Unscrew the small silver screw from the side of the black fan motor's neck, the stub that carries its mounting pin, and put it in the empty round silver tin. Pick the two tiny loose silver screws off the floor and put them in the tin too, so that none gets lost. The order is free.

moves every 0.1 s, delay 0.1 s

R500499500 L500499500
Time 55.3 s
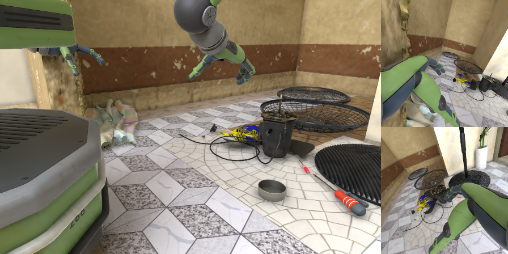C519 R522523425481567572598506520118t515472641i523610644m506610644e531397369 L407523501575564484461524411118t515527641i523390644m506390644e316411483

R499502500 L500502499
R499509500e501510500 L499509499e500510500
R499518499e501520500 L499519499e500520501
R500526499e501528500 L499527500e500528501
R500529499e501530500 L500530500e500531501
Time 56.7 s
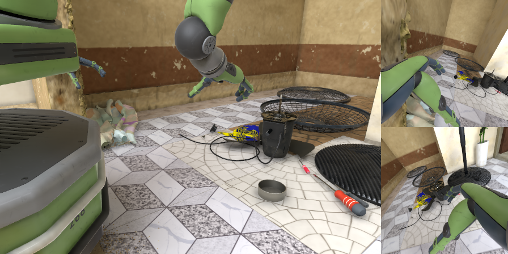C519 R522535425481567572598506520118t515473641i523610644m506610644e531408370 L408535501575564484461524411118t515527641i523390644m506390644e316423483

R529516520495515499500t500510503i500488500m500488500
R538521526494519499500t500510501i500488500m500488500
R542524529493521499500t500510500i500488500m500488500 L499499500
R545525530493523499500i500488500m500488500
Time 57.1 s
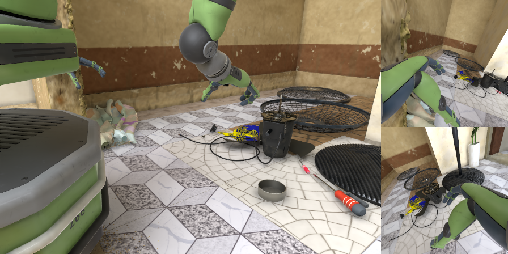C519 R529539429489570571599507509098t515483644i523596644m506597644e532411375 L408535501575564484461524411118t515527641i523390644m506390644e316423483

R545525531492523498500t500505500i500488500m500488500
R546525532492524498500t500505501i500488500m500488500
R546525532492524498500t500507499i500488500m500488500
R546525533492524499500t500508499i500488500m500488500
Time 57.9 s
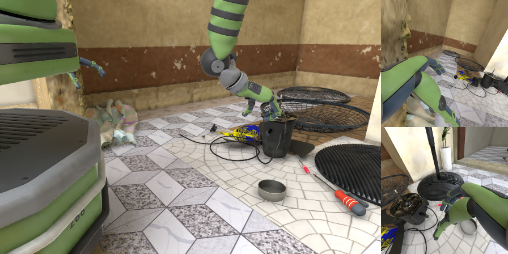C519 R561557448523580556591502459050t515501645i523566644m506566644e530424399 L407535501575564484461524411118t515527641i523390644m506390644e315423483

R524525526497508499500t500512501
R518524524t500502500i500497499m500498499
R514523522t500512501i499491497m500495498
R510519518t500504500i500501500m500501500
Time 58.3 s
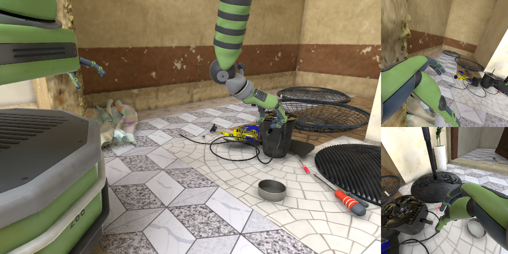C519 R570565456529582550586500450035t515514646i523564644m506564644e529433408 L407535501575564484461524411118t515527641i523390644m506390644e315422483

R507513512t500508501i500498500m500499500
R504507507t500498499i501505501m500503501
Ri500502501
R501500502
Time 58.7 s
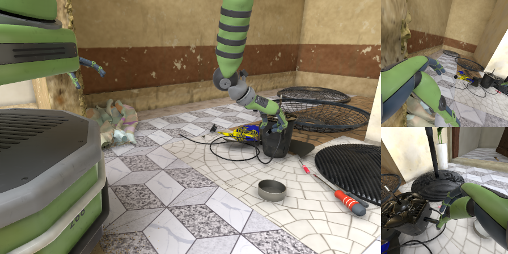C519 R572571460529582549586500449026t515520647i523561643m506563643e528439411 L407535501575564484461524411118t515527641i523390644m506390644e315423483

Rt500499500
hold
hold
hold
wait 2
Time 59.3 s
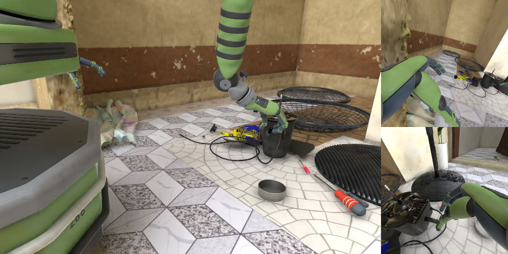C519 R573571461529582549586500449031t515518647i523564644m506564643e528439411 L407535501575564484461524411118t515527641i523390644m506390644e315423483

R499497499
hold
hold
R500498500
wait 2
R501500502
R502502504
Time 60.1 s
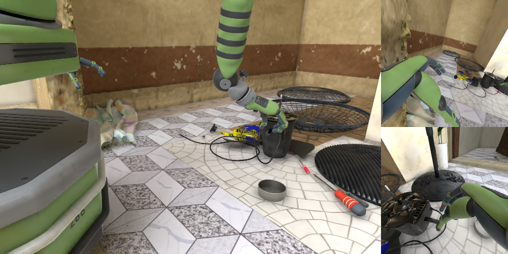C519 R573571461529582549586500449031t515518647i523564644m506564643e528439411 L407535501575564484461524411118t515527641i523390644m506390644e315423483

R503506508
R504510511500501500500
R505512514
R506513514500502500500
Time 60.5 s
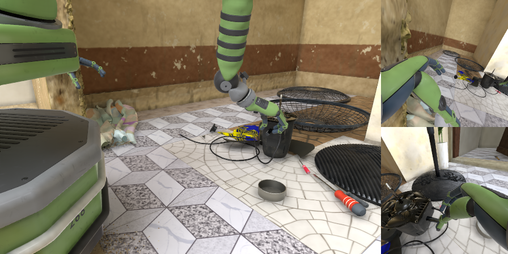C519 R574573463529582549586500449031t515518647i523564644m506564643e528441412 L407535501575564484461524411118t515527641i523390644m506390644e315423483

R506510512
R504508509
hold
hold
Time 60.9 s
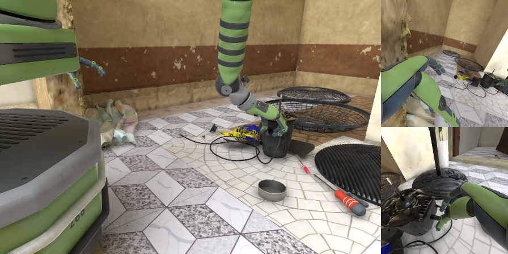C519 R576576467530582549585500447031t515518647i523564644m506564643e527446415 L407535501575564484461524411118t515527641i523390644m506390644e315423483

hold
hold
Rt500503500i500497500m500498500
Rt500505500i500494500m500495500
Rt500505500
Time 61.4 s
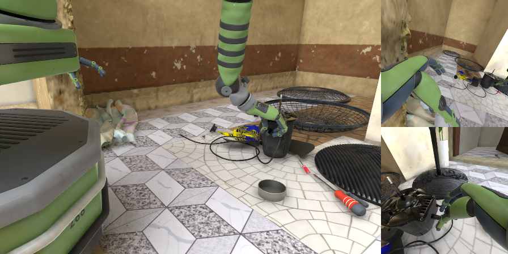C519 R576577467530582549585500447030t515518647i523563644m506564643e526447415 L407535501575564484461524411118t515527641i523390644m506390644e315423483

Rt500505500i500494500m500495500
Rt500505500i500494500m500495500
Rt500505500i500494500m500495500
Rt500505499i500494499m500495500
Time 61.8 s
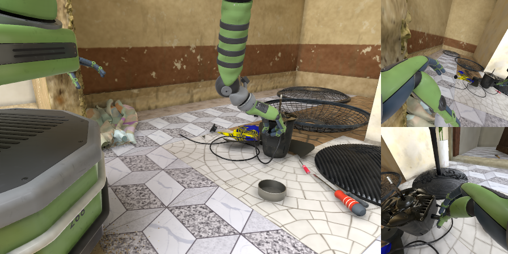C519 R576577467530582549585500447015t515525647i523554644m506557644e526447415 L407535501575564484461524411118t515527641i523390644m506390644e315423483

Rt500504499i500494499m500495500
Rt500499500i500495500m500500501
Rt500503500i499498499m500499499
Rt500511500i498495497m500497498
Rt501520499i498492495m500494497
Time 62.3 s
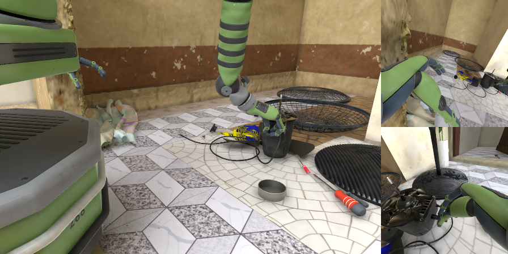C519 R576577467530582549585500447009t515527646i523549644m506554644e527447415 L407535501575564484461524411118t515527641i523390644m506390644e315423483

Rt501520499i498491496m500494497
Rm500493497
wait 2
R499499501500501500500
R497499502500503500500e500505501
R493499505500507500500
R489500508500510500500
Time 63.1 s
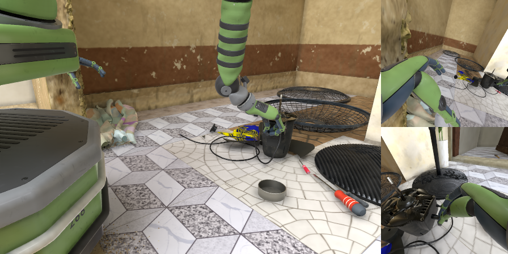C519 R575577467531582548585500447006t515530647i522549643m507554644e526447415 L407535501575564484461524411118t515527641i523390644m506390644e315423483

R486500512500513500500
R485499514500514500500
R484499516500515500500
R484500517500515500500
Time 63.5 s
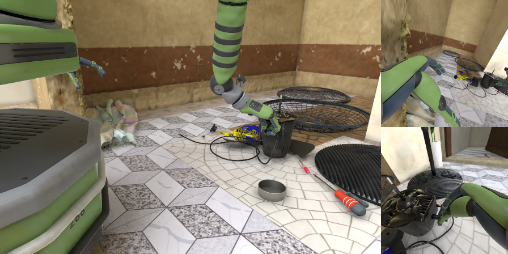C519 R573577469536582545579500438006t515531647i522549643m507554644e525448418 L407535501575564484461524411118t515527641i523390644m506390644e315423483

R485500518500516500500
R485500519500516500500
R486500518500515500500
R488500517500514500500
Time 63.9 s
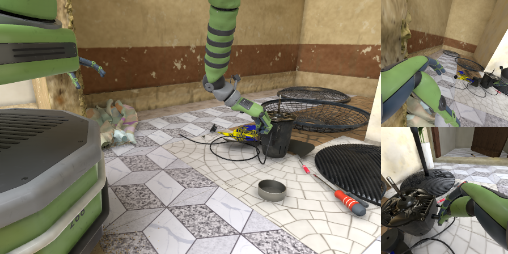C519 R569577473543582539568499426006t515531647i522549643m507554644e521452424 L407535501575564484461524411118t515527641i523390644m506390644e315423483

R490500514501511501500
R493500511501508501500
hold
R498500505500502500500
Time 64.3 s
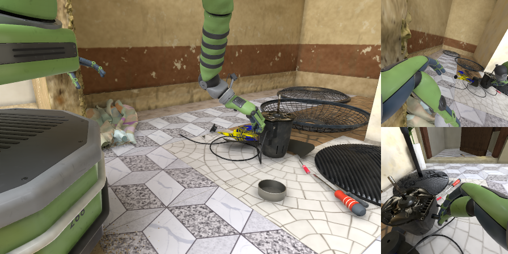C519 R566577477548582532556500417006t515531647i522549643m507554644e518455428 L407535501575564484461524411118t515527641i523390644m506390644e315423483

R499500503
hold
hold
hold
